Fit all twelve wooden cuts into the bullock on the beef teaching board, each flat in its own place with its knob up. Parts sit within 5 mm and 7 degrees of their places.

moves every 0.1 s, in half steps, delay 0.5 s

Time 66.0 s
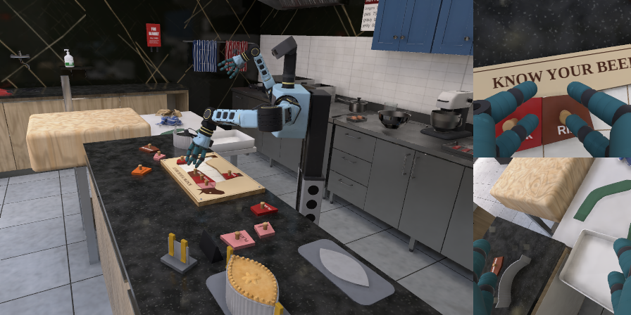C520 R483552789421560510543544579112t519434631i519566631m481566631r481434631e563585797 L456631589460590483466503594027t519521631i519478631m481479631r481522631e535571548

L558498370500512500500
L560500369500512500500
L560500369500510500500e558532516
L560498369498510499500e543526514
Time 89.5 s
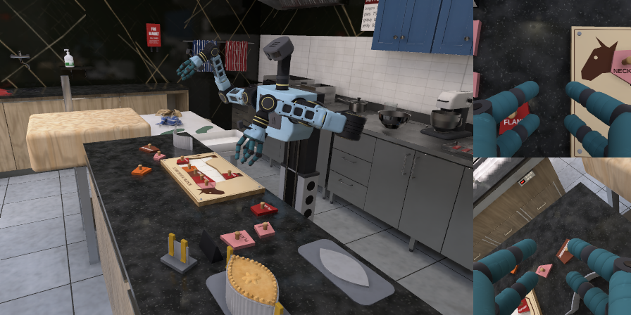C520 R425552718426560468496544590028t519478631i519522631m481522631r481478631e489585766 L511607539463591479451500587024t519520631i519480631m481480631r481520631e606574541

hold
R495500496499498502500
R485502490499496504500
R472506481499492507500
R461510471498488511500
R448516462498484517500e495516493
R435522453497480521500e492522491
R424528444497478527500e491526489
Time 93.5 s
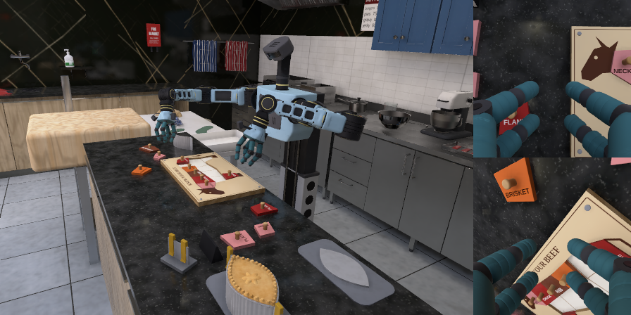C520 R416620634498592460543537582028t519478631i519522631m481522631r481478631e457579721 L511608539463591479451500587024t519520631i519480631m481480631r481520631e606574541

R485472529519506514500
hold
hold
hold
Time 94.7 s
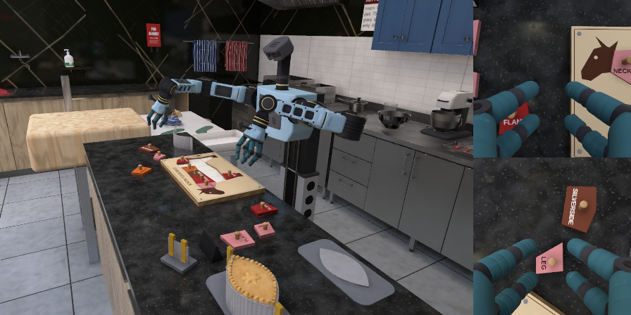C520 R400609660462591519545500589028t519478631i519522631m481522631r481478631e457568717 L512608539463591479451500587024t519520631i519480631m481480631r481520631e606574541

R503554503
R503532503
hold
hold
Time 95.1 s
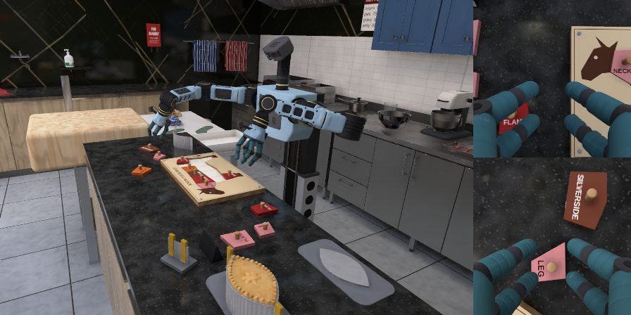C520 R399625660462591519545500589028t519478631i519522631m481522631r481478631e456574717 L511608539463591479451500587024t519520631i519480631m481480631r481520631e606574541

hold
hold
R502518501
R500536500t500501500i500498500m500498500r500502500
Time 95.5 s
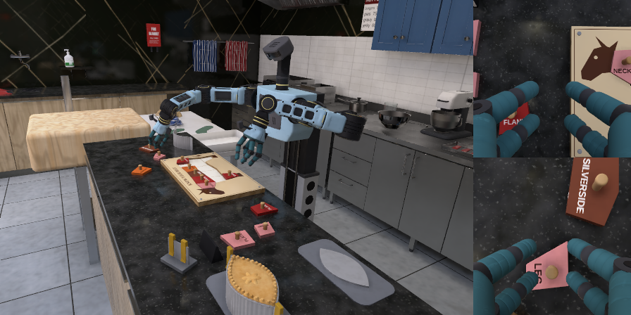C520 R400634660462591520545500589028t519478631i519522631m481522631r481478631e456578717 L511608539463591479451500587024t519520631i519480631m481480631r481520631e606574541

R499546502t500504499i500493498m500493498r500507498
R499542502t500505500i500495500m500495500r500505500
R500530503t500505500i500495500m500495500r500505500
R503518503t500504500i500496500m500496500r500504500
Rt500505500i500495500m500495500r500505500
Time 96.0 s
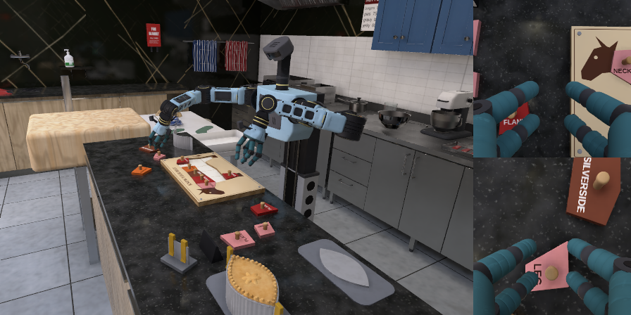C520 R400636660462591519545500589028t519478631i519522631m481522631r481478631e456578717 L512608539463591479451500587024t519520631i519480631m481480631r481520631e606574541

Rt500505500i500495500m500495500r500505500
R502500501t500504500i500496500m500501500r500499500
Rt500505500i500496500m500501500r500499500
Rt500505500i500495500
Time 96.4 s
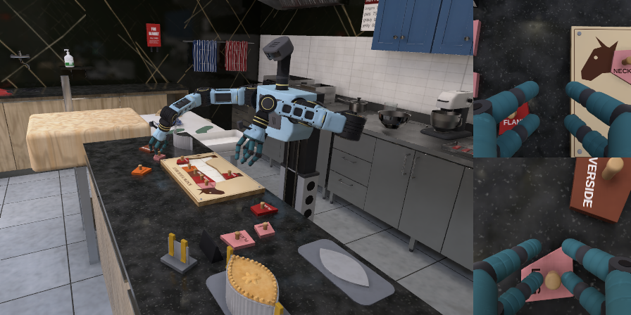C520 R399643660462591520545500589018t519483631i519517631m481517631r481483631e456581716 L511608539463591479451500587024t519520631i519480631m481480631r481520631e606574541

Rt500505500
Rt500505500i500495500
Rt500501499i500498499m500496499r500503499
Rt500504498i500493497m500491497r500509497
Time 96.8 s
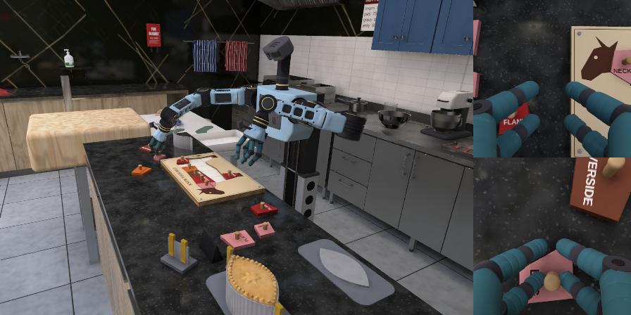C520 R399644660462591519545500589006t519489631i519511631m481515631r481485631e456582716 L511608539463591479451500587024t519520631i519480631m481480631r481520631e606574541

Rt500503498i500495497m500493498r500507498
Rt500503499i500495498
hold
R502486501
R502462501498498499500
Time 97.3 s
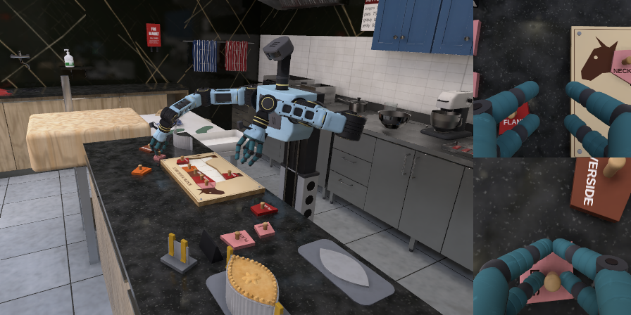C520 R399644660462591519545500589000t519494631i519507631m481515631r481485631e456582716 L511608539463591479451500587024t519520631i519480631m481480631r481520631e606574541

R504434501498490499500
R508416499500474500500
R515414498500462500500
R525422496500454500500i500496498
R534440492500452500500
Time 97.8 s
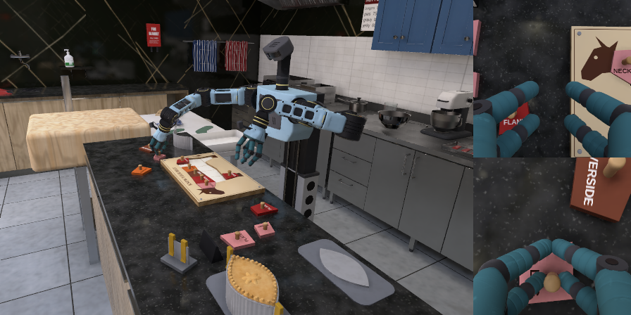C520 R399643660462591519545500589000t519494631i519507631m481513631r481487631e456581716 L511608539463591479451500587024t519520631i519480631m481480631r481520631e606574541

R540458490500452500500t500502499
R543472490500452500500
R545484491498452499500
R546490490498452499500
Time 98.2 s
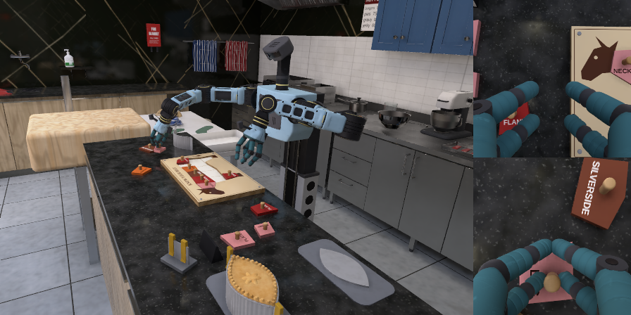C520 R400631659460591514534500594000t519494631i519507631m481513631r481487631e457577720 L511608539463591479451500587024t519520631i519480631m481480631r481520631e606574541

R546496490498452499500
R546498490500452500500
R548500491500452500500
R549500490500450497500
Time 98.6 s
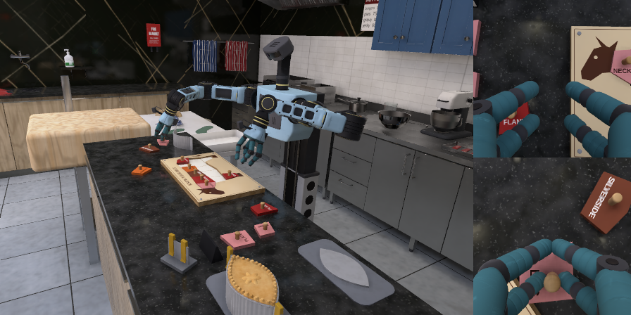C520 R406623657457590503506500600000t519494631i519507630m481513631r481487631e458574727 L511608539463591479451500587024t519520631i519480631m481480631r481520631e606574541

R549500490500450497500
R548498491498452499500
R548498491498452499500
R549498490500452500500i500497498
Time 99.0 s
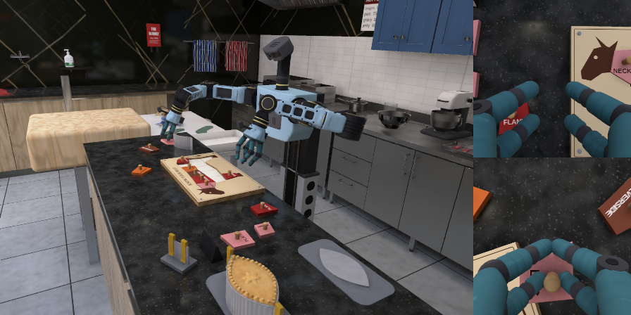C520 R414622655458590490478500598000t519494631i519507630m481513631r481487631e460575733 L511608539463591479451500587024t519520631i519480631m481480631r481520631e606574541

R549500490500452500500t500502499
R550500491500452500500e510496516
R550500491498452499500
R549498493500452497500
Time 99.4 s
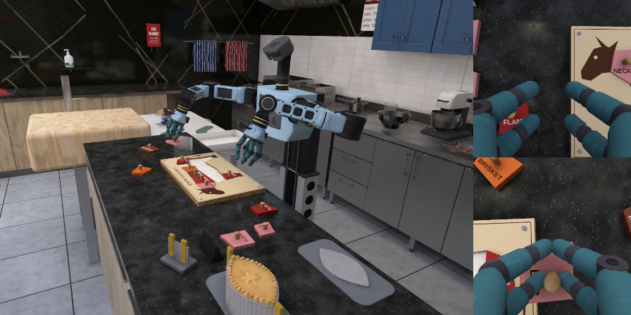C520 R421622653463591481454500589000t519494631i519507630m481513631r481487631e463575738 L511608539463591479451500587024t519520631i519480631m481480631r481520631e606574541

R549498493500452497500
R549498493500450500500
R550500491500450500500
R552498492500452500500
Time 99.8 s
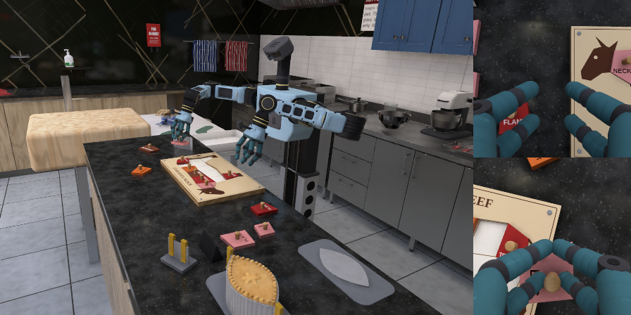C520 R430622650470591470429500570000t519494630i519507630m481513631r481487631e464576741 L511608539463591479451500587024t519520631i519480631m481480631r481520631e606574541

R552498492498452499500
R551498494498452499500
R551500494498452499500
R551500494501452498500
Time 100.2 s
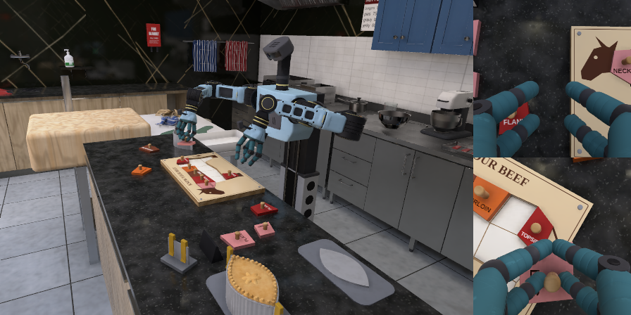C520 R437622648479591464414500550000t519494630i519507630m481513631r481487631e466575744 L511608539463591479451500587024t519520631i519480631m481480631r481520631e606574541

R551500494501452498500
R551502494500450500500
R551506494500450500500
R551512497500450500500e492502488
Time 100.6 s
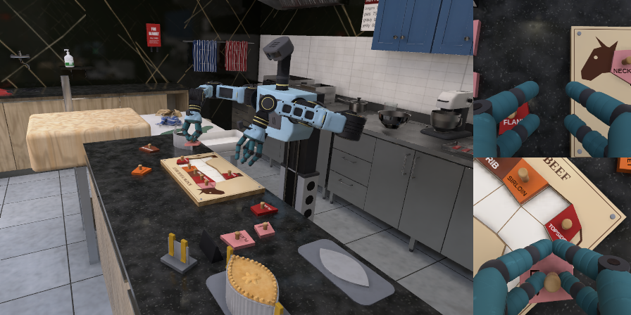C520 R446622647490591459403500524000t519494630i519507630m481513631r481487631e466576744 L511608539463591479451500587024t519520631i519480631m481480631r481520631e606574541

R551522497500452500500e491504486
R544534499498454499500e492506485
R534548498498460499500
R521552500500470500500
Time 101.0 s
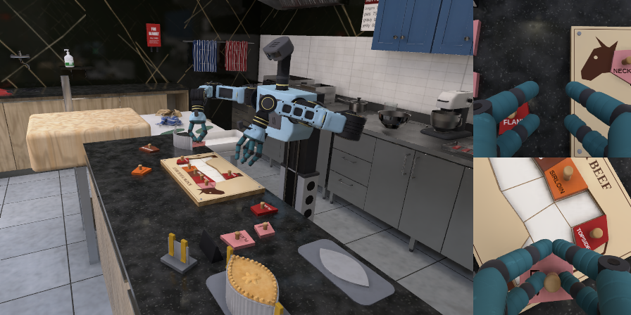C520 R456622645504591458400500492000t519494630i519507630m481513631r481487631e466577744 L511608539463591479451500587024t519520631i519480631m481480631r481520631e606574541

R511552502
R506540502500494500500
R503524503
hold
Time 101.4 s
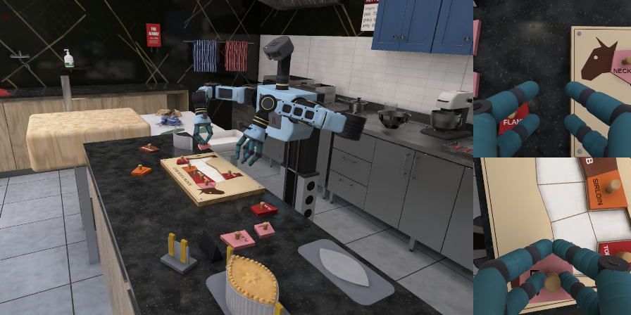C520 R464625644515591461407500464000t519494630i519507630m481513631r481487631e464577742 L512608539463591479451500587024t519520631i519480631m481480631r481520631e606574541

R500500503500500500500
hold
hold
hold
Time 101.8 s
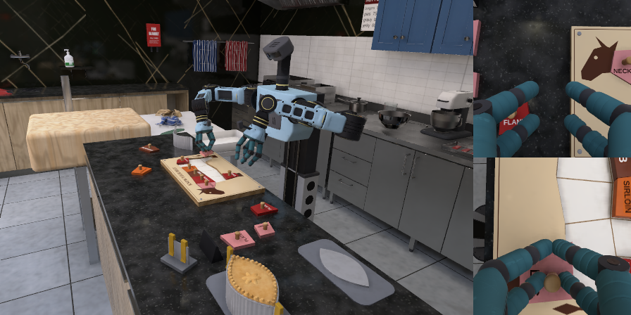C520 R467634644520591464412500452000t519494630i519507630m481513631r481487631e464580740 L511608539463591479451500587024t519520631i519480631m481480631r481520631e606574541

R502500501
hold
hold
hold
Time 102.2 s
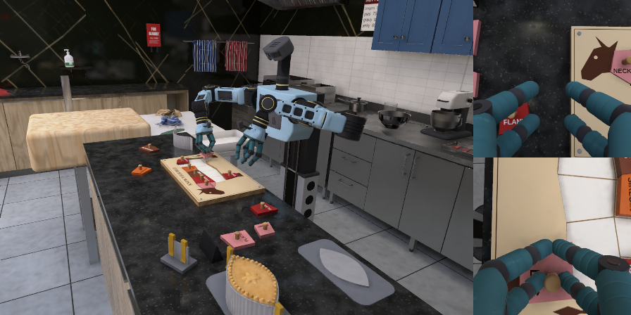C520 R467635644521591464413500451000t519494630i519507630m481513631r481487631e464581740 L511608539463591479451500587024t519520631i519480631m481480631r481520631e606574541

R499506502
R499514502
R499518502
R502518501
R502516501
R503514503
R506512505
R509508511
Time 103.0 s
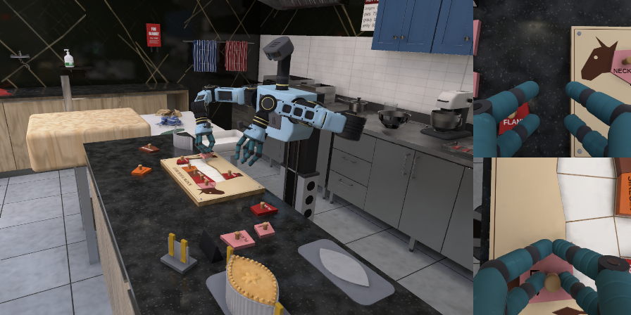C520 R467636644521591464413500451000t519494630i519507630m481513631r481487631e464581740 L511608539463591479451500587024t519520631i519480631m481480631r481520631e606574541

R508506509
R505504507
R503504503
hold
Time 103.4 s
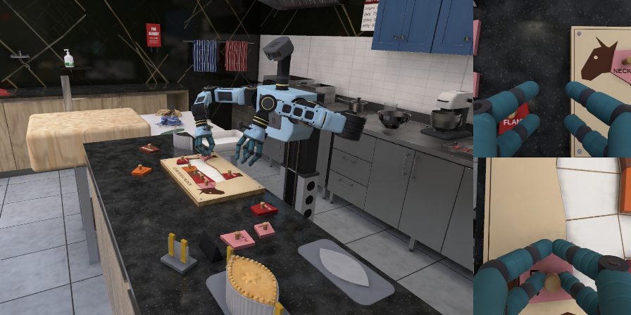C520 R466639644521591464413500451000t519494630i519507630m481513631r481487631e464582740 L511608539463591479451500587024t519520631i519480631m481480631r481520631e606574541

R502500501
hold
hold
Rt500500499i500498499m500496498r500504498
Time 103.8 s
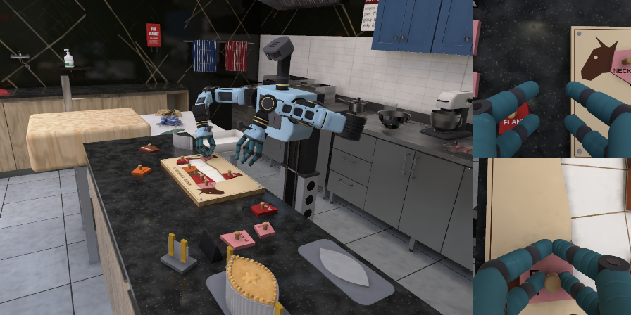C520 R467641645521591464413500451000t519494630i519507630m481513631r481487631e464582741 L511608539463591479451500587024t519520631i519480631m481480631r481520631e606574541

Rt500494500i500505500m500500499r500500499
Rt500487501i500512501m500505500r500495500
Rt500487501i500514501m500507500r500494500
Ri500510501r500494501
hold
Rr500498500
Ri500499500
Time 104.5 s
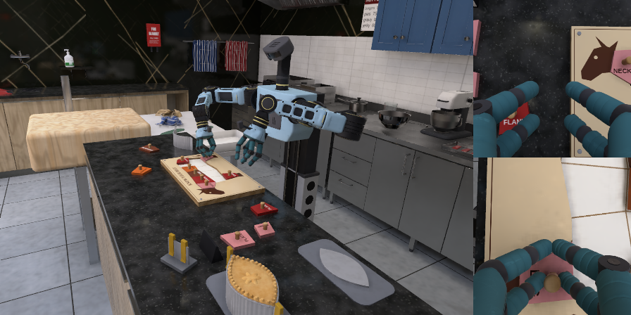C520 R468641645521591464413500451000t519492630i519508630m481513631r481486631e464582741 L511608539463591479451500587024t519520631i519480631m481480631r481520631e606574541

Rt500501500i500499500
hold
hold
R502474501t500498500i500502500m500501500r500499500 L509506481500492500500t500502500i500498500m500499500r500502500
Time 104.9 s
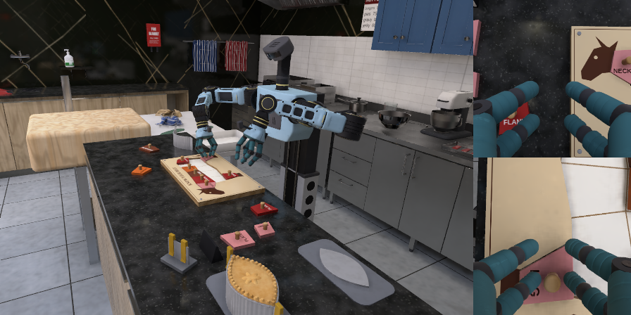C520 R468641645521591464413500451025t519479631i519520631m481520631r481480631e464582741 L511608539463591479451500587024t519520631i519480631m481480631r481520631e606574541

R500448503 L517516456500482500500
R495424506500514500500r500499500 L528526423500472500500i500499500r500501500
R489416512500528500500m500501500r500499500 L535534400500464500500m500499500
R482422521500542500500 L539538386500458500500
R472434529498546499500 L541542381500456500500
R465448533498548499500 L543542381500456500500
R461460538500548500500 L542544383498456499500
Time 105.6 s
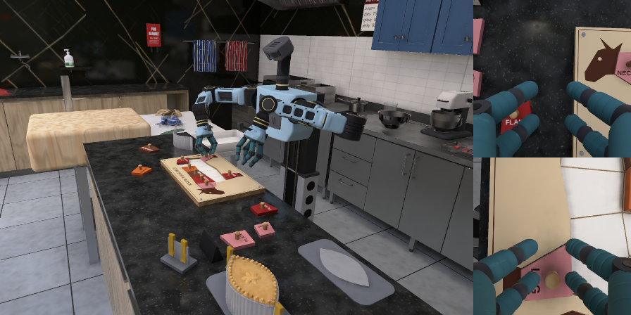C520 R467639645521591464413500452025t519479631i519520631m481521631r481479631e464582741 L512608537464591478449500586026t519521631i519479631m481479631r481521631e607574541

R460470539500548500500 L541548384497454500500
R460476542500548500500 L540552388497454500500
R460480542500546500500 L536556401497458500500
R460482542500546500500 L530558420497464500500
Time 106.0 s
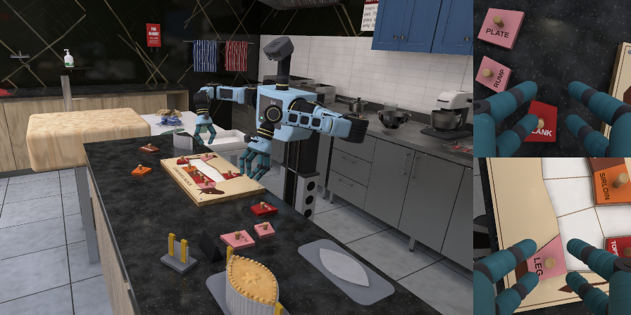C520 R464624648513591460405500470027t519478631i519522631m481522631r481478631e467578746 L518615517470591471430499572028t519522631i519478631m481478631r481522631e610576542

R460482542500548500500 L521554446497472500500
R460484542500548500500 L514546469497480500500
R459482544502548501500 L506528487497488500500
R460482545502548501500
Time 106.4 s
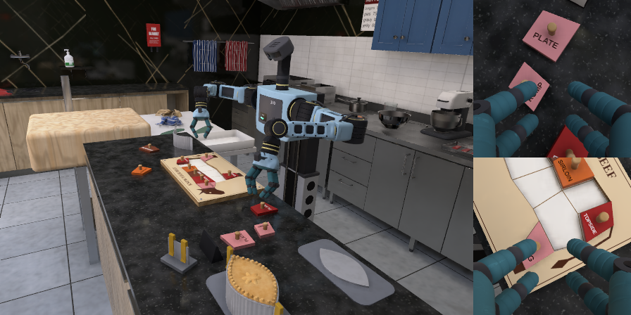C520 R457619654501590457400501498027t519478631i519522631m481522631r481478631e472576752 L524623497479591465414499551028t519522631i519478631m481478631r481522631e609577542

R460482545502548501500
R460484545500548500500
R460484545500548500500
R460482545500548500500 L502498501
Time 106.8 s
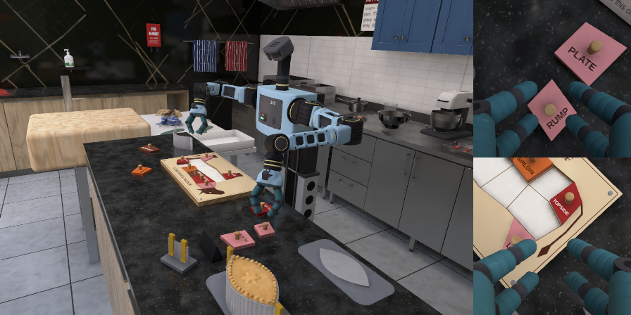C520 R450616661490590458403501526027t519478631i519522631m481522631r481478631e476576757 L529633486485591461406500535028t519522631i519478631m481478631r481522631e606577540

R462482544502548501500
R462482544502548501500
R466484539502544501500
R470486537500538500500
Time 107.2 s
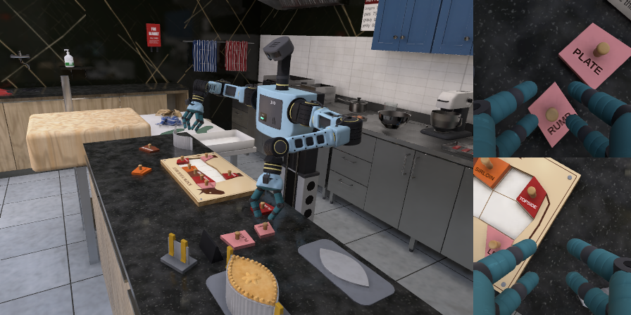C520 R443613668478591463414501552027t519478631i519522631m481522631r481478631e480576760 L529635485486591460405500533028t519522631i519478631m481478631r481522631e605577540

R478488528500530500500
R483492522500522500500
hold
R496498507502506501500
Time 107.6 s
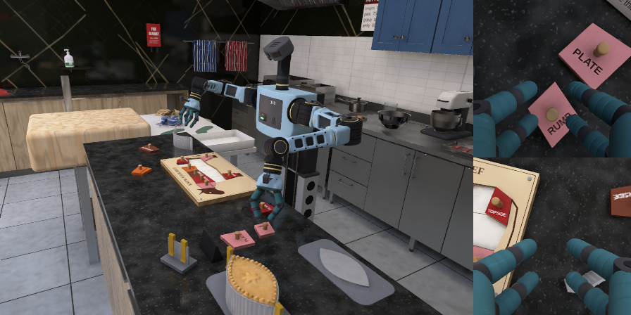C520 R436610676469591471432501574027t519478631i519522631m481522631r481478631e481575761 L529635485486591460405500533028t519522631i519478631m481478631r481522631e605577540

hold
hold
R502500501500500500500
hold
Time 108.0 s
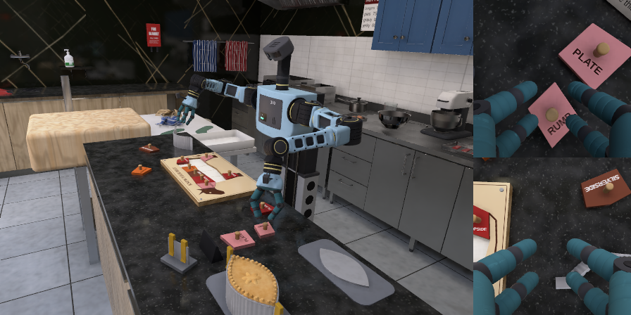C520 R431608681464591477448501585027t519478631i519522631m481522631r481478631e482575762 L529635485486591460405500533028t519522631i519478631m481478631r481522631e605577540

L502510501
L502532501
L501546498t500497499i500504499m500504499r500497499
L503548500t500494498i500509498m500509498r500492498
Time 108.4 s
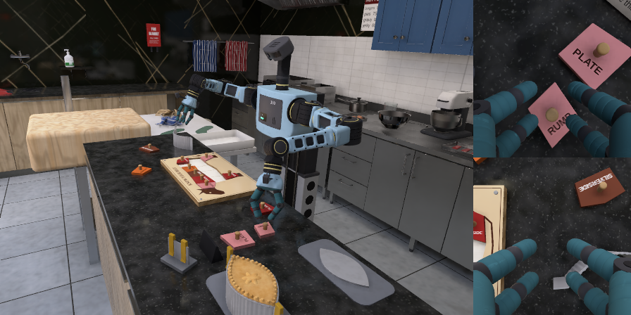C520 R430608682463591479450500587027t519478631i519522631m481522631r481478631e482575762 L529635485486591460405500533028t519522631i519478631m481478631r481522631e605577540

L502536501t500495500i500505500m500505500r500496500
R503498503 L500524503t500496501i500504501m500503501r500497501
L500512503t500497501i500503501m500503501r500498501
Lt500495500i500504500m500504500r500497500
Lt500495500i500505500m500505500r500496500
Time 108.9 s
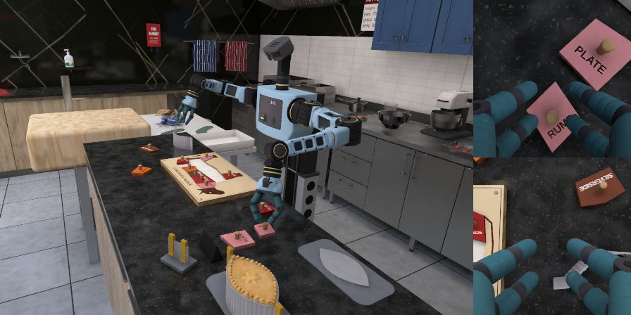C520 R430608682463591479450500587027t519478631i519522631m481522631r481478631e482575762 L529639485487591460405500532027t519522631i519479631m481479631r481521631e604578540

Lt500495500i500505500m500505500r500496500
Lt500495500i500505500m500499500r500501500
Lt500495500i500505500m500499500
Lt500495500i500505500r500501500
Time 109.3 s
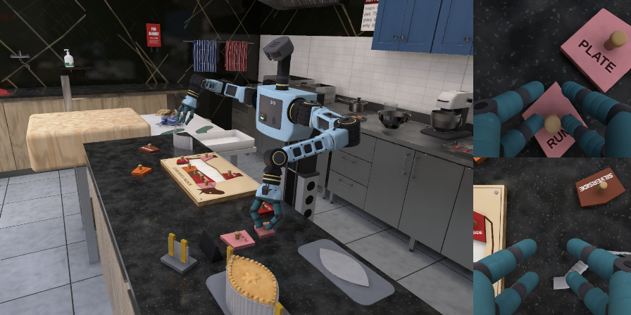C520 R431608682463591479450500587027t519478631i519522631m481522631r481478631e482575762 L529644485486591460405500533015t519516631i519485631m481484631r481517631e604579540

Lt500499499i500502499m500505499r500496499
Lt500495497i500507496m500511496r500490497
Lt500497498i500505497m500508497r500493498
Lt500497499i500504498m500507498
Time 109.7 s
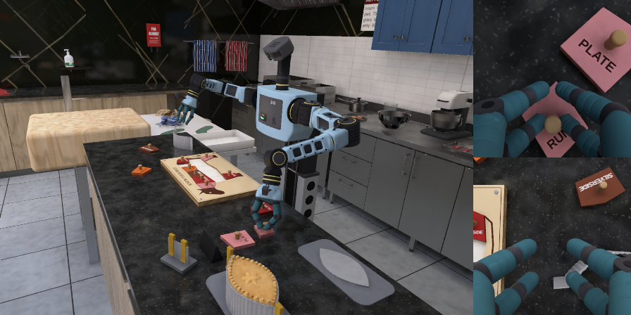C520 R431608682463591479450500587027t519478631i519522631m481522631r481478631e482575762 L529644485486591460405500533003t519510631i519491631m481487632r481515631e604579540

hold
hold
hold
L503474503
L500446506500502500500
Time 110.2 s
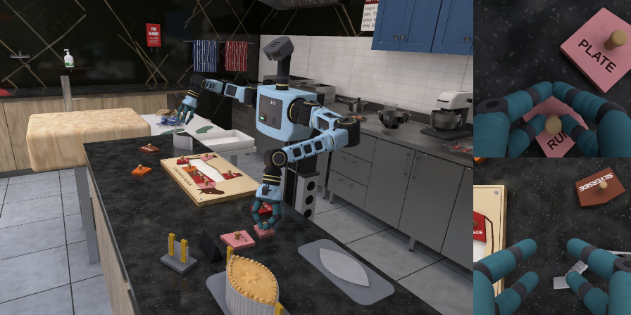C520 R431608682463591479450500587027t519478631i519522631m481522631r481478631e482575762 L529644485486591460405500533000t519506630i519494630m481488631r481514631e604579540

L490412518500512500500
L475396537500522500500
L457404564500530500500
L442424587500532500500
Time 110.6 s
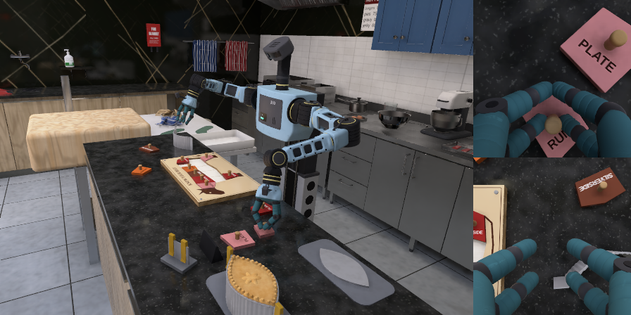C520 R431608682463591479450500587027t519478631i519522631m481522631r481478631e482575762 L529644485486591460405500533000t519506631i519494630m481488631r481514631e604579540

L430452604501534498500t500498499
L423472611501534498500
L421486617501534498500
L421494620502534501500e455488490
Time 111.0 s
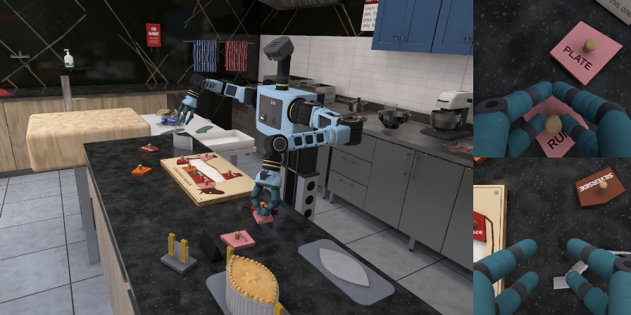C520 R431608682463591479450500587027t519478631i519522631m481522631r481478631e482575762 L526630488483591461408500540000t519506631i519494630m481488631r481514631e605577540

L421498620502532501500e450486488
L423498618502534501500e441482488
L423500618503534500500t500498499
L423500618502534501500
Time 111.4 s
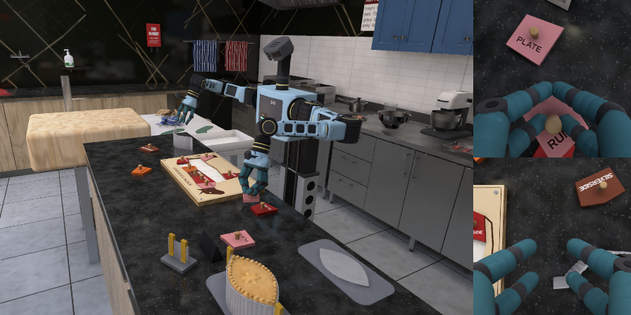C520 R430608682463591479450500587027t519478631i519522631m481522631r481478631e482575762 L514622505477591465418500557000t519506631i519494630m481488631r481514631e603576540

L423500618502532501500
L424500620502534501500
L425498618502534501500
L425498618502534501500
